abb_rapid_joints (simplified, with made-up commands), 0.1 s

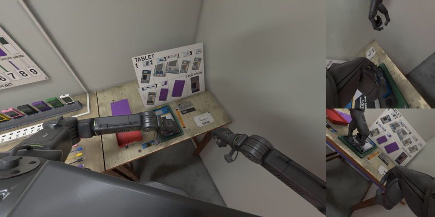R joints 12 60 -46 126 31 -49 26, 398 -176 63, 4 3 -100, 83 56 5, 3, tips 14 28 90, 15 51 92, 5 36 62, -8 34 56, -18 32 50. L joints 37 41 -74 112 36 -46 16, 404 36 24, 2 -4 -100, -56 83 -4, 2, tips 15 -29 90, 15 -50 92, 6 -37 57, -8 -35 50, -18 -34 46. Torso joints 781. Base. Head 13 54. Camera 124 15 641, 57 13 -81, 22 -97 0
T_ROB_R: MoveAbsJ [12.1,59.6,-45.5,126.3,31.4,-48.8,26.4], v10, fine, tool0;
T_ROB_R: g_MoveTo 3.2;
T_ROB_R: Set_thumb [14.3,27.7,90.4];
T_ROB_R: Set_index [15.4,51.1,92.0];
T_ROB_R: Set_middle [4.8,36.0,61.7];
T_ROB_R: Set_ring [-8.2,33.9,55.5];
T_ROB_R: Set_little [-18.2,32.4,49.6];
T_ROB_L: MoveAbsJ [36.6,40.7,-74.5,111.8,35.9,-46.2,16.0], v10, fine, tool0;
T_ROB_L: g_MoveTo 2.0;
T_ROB_L: Set_thumb [15.1,-29.0,90.5];
T_ROB_L: Set_index [15.1,-49.8,91.6];
T_ROB_L: Set_middle [5.6,-37.3,56.6];
T_ROB_L: Set_ring [-8.4,-34.6,50.4];
T_ROB_L: Set_little [-17.9,-33.7,45.7];
Set_torso [781.5];
Set_base [0.0,0.0,0.0];
Set_head [12.9,54.4];

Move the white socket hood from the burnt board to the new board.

T_ROB_R: g_MoveTo 3.1;
T_ROB_R: Set_thumb [14.2,27.7,90.4];
T_ROB_R: Set_index [15.4,50.8,92.0];
T_ROB_R: Set_middle [4.8,36.1,61.9];
T_ROB_R: Set_ring [-8.2,33.9,55.6];
T_ROB_R: Set_little [-18.0,32.4,49.7];
T_ROB_L: MoveAbsJ [36.5,40.0,-74.6,110.9,35.3,-45.7,16.1], v50, fine, tool0;
T_ROB_L: g_MoveTo 0.1;
T_ROB_L: Set_thumb [14.6,-32.8,88.6];
T_ROB_L: Set_index [15.4,-46.9,90.3];
T_ROB_L: Set_ring [-8.6,-34.3,50.7];
T_ROB_L: Set_little [-17.2,-33.2,45.9];
Set_base [0.1,0.0,0.0];
